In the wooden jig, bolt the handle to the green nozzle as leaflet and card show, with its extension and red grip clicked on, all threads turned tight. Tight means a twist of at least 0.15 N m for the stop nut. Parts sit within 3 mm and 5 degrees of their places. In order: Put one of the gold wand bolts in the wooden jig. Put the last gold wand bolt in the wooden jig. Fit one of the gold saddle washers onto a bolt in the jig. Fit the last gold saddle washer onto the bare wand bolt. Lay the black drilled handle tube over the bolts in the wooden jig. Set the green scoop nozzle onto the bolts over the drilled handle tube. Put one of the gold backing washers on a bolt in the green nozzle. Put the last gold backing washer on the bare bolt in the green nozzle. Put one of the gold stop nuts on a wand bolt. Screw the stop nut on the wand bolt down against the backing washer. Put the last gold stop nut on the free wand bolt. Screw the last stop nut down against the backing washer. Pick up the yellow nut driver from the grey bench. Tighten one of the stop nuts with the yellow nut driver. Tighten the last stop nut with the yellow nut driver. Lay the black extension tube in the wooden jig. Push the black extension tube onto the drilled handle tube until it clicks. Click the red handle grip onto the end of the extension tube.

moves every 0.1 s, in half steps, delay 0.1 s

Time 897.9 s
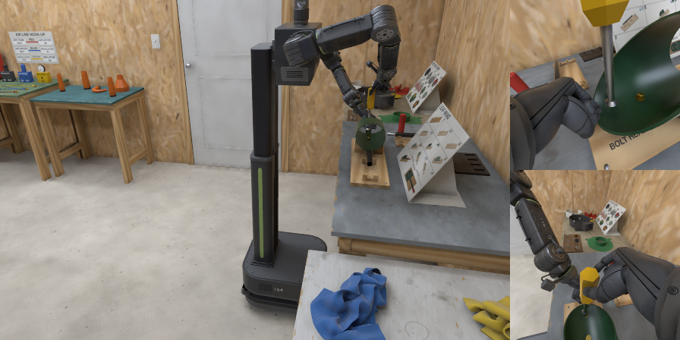C526 R630610682463585538571500570013t513522605i516558606m505538552r491536547l481536542e604528596 L632661688489587451404503527000t517463568i514458605m505464563r491466555l481468550e597586778

R500484496
R500484496t506527490
R500484496
R498484496
R498484496
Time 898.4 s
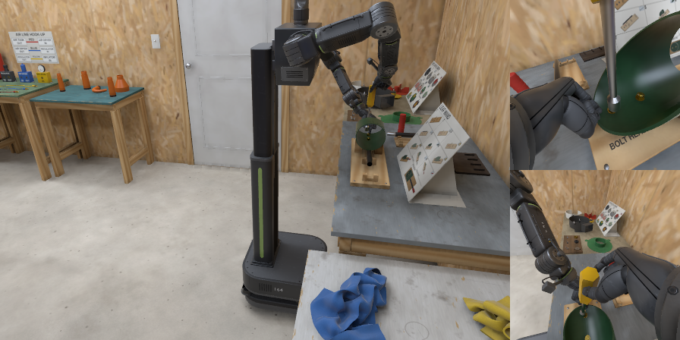C526 R631607681463585538571500570013t515522605i515557606m505538552r491536547l481536542e603525595 L632661688489587451404503527000t517463568i514458605m505464563r491466555l481468550e597586778

R498484496
R500484496t502528490i502473489
R500484496
hold
hold
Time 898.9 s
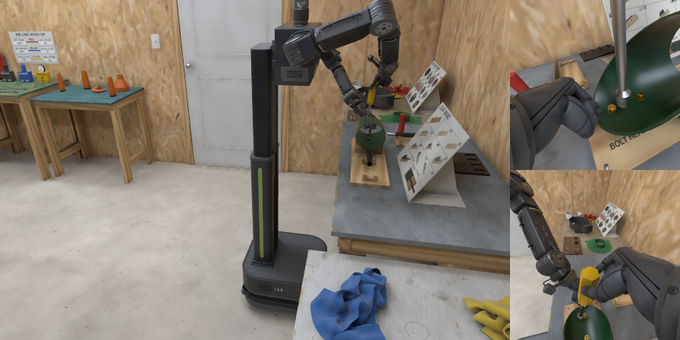C526 R631604681463585538571500570013t516522605i512557605m505538552r491536547l481536542e602523595 L632661688489587451404503527000t517463568i514458605m505464563r491466555l481468550e597586778

Rt500528489i505474489
hold
hold
Rt502538481i508464481
Rt502541478i508461478
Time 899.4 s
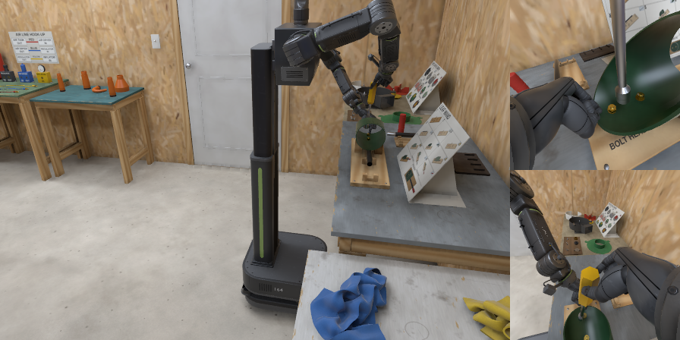C526 R631603681463585538571500570013t516522605i512557605m505538552r491536547l481536542e602523595 L632661688489587451404503527000t517463568i514458605m505464563r491466555l481468550e597586778

Rt503542477i509460477 Li499494501
Rt502542477i509460476
Rt503541478i509459476
hold
hold
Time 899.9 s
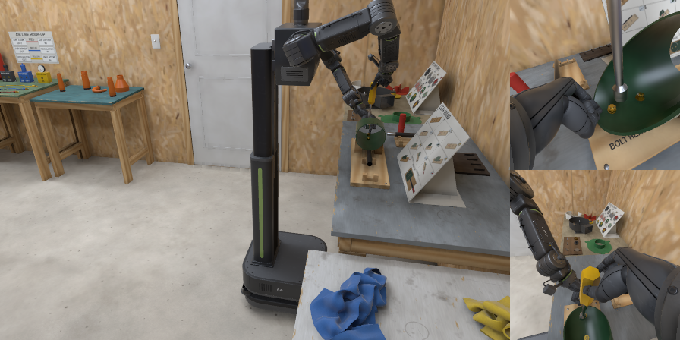C526 R631603681463585538571500570012t514524604i512559605m505538552r491536547l481536542e602523595 L632661688489587451404503527000t517463568i514458605m505464563r491466555l481468550e597586778

R498472498 L498486514
R498444502 L503470530502500500500
R500416516500496498500t503539478i509458475 L517450548508498496500i499498500
R503404526500492496500 L534438557514498494500i500502499
R504406504500482490500 L556426558520496491500i501503499
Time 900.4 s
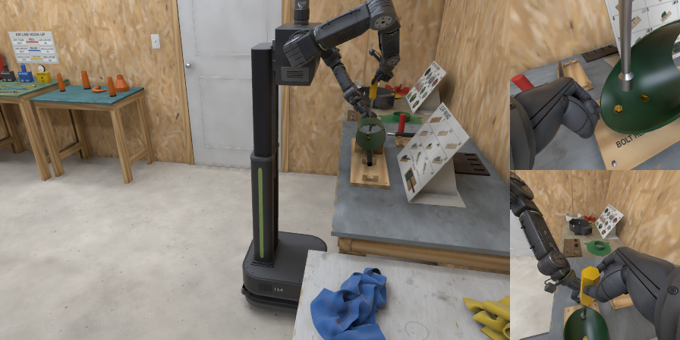C526 R632596681463585538571500570012t514524604i512559605m505538552r491536547l481536542e599517596 L634657693489587453404503526000t517463568i514456606m505464563r491466555l481468550e596581781

R505418468502470486500 L573418552524496491500
R504438428501464480500 L585412544526494491500
R499456404501460478500e472510421 L589410540528496491500i500499500
R491472390499462476500t506537480i509456475e468516415 L589408540526496489500i499500500
R479484387499462474500 L585404544524496489500
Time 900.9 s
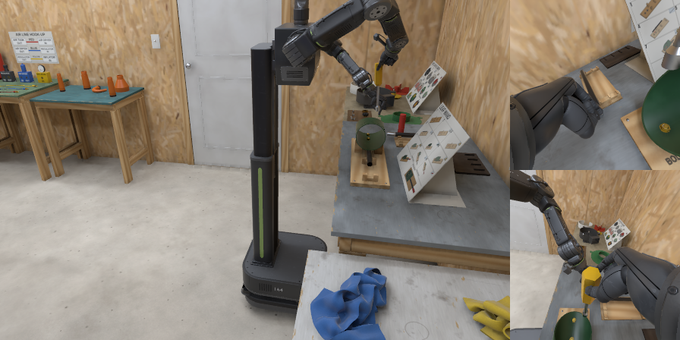C526 R633580674466589531555492583011t511525604i512560605m505538552r491536547l481536542e593511590 L650641705496595468403504524000t517463568i515461604m505464563r491466555l481468550e598568785

R465492389497464472500 L579402548522496489500i500499500
R455500389497464470500 L573398552520498489500i500498501
R445506385497466468500 L568396554518498488500
R441512382497466466500 L560392554516498488500i500499500
R435516380497468466500e409536406 L550390559516498488500i500499500
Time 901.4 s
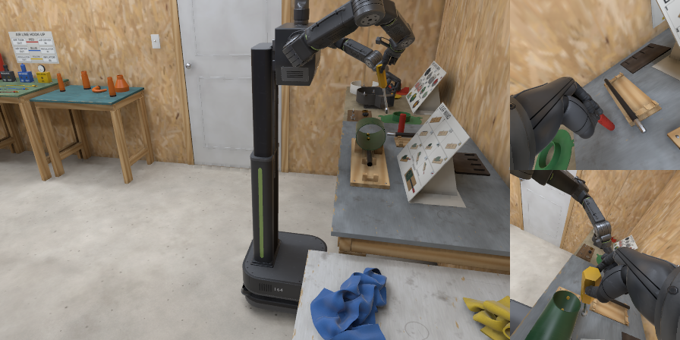C526 R627578650479595522529485594011t511525604i512560605m505538552r491536547l481536542e581514570 L668620716505598483403508523000t517463568i515461604m505464563r491466555l481468550e598560787

R431518382497472466500e399560401 L538390565514498490500
R427520384495474464500e387584399 L522394577512500490500
R425524386495478464500e377600409 L504402590510500488500i499500500
R425528386495480464500e364606424 L483414601508500488500
R425530386495482466500e354606442 L465428607506500488500i500499500
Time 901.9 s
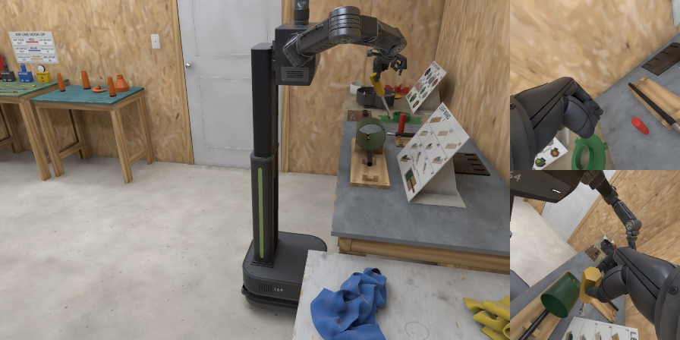C526 R613582625501598518505482598011t511525604i512560605m505538552r491536547l481536542e558527549 L676597731513599492404514523000t517463568i515462604m505464563r491466555l481468550e591554790

R425534388493484466500e355606464 L455442601504500490500i500498501
R427540388493486466500 L456456587504500492500
R431546388493490466500 L470474559502500494500i500499500
R435550388493492468500 L485488528i500499500
R439554390493494468500
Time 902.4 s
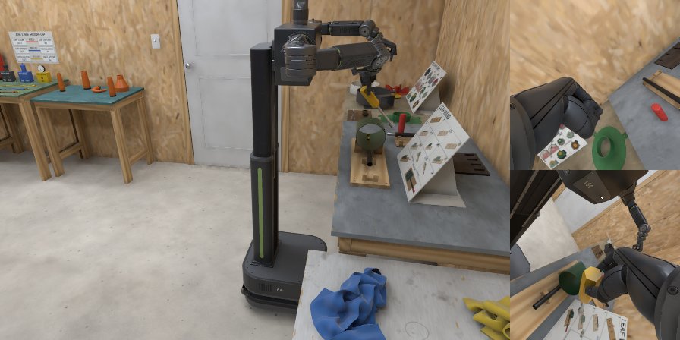C526 R599590601525596516490486599011t511525604i512560605m505538552r491536547l481536542e526550541 L669585751520598495405521524000t517463568i515461604m505464563r491466555l481468550e573550796

R441560392491494470500e379558541
R443564394491496470500e389530545 Li500499500
R443568396489498472500e405500543 Le500506498
R445570395489502472500e419492540
R447574395487504472500 Li499500500
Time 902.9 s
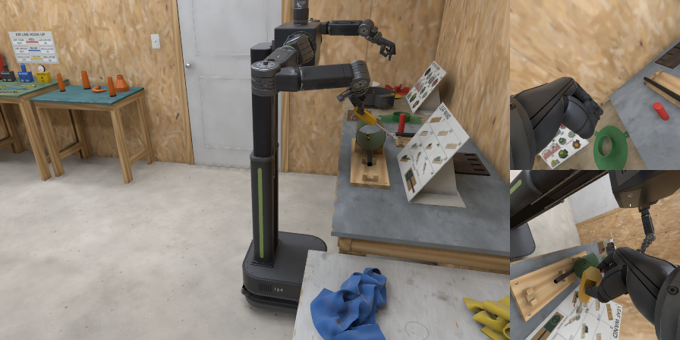C526 R587602578546588513484494599011t511525604i512560605m505538552r491536547l481536542e500562550 L669585752520598495405521524000t517463568i515462604m505464563r491466555l481468550e572549796

R451578395487504472500
R455582399485506474500 Li500499500
R459586401485508474500e476502517 Li500498501
R459588403483508476500e484508512
R461590403481510477500e490518510 Li500499500
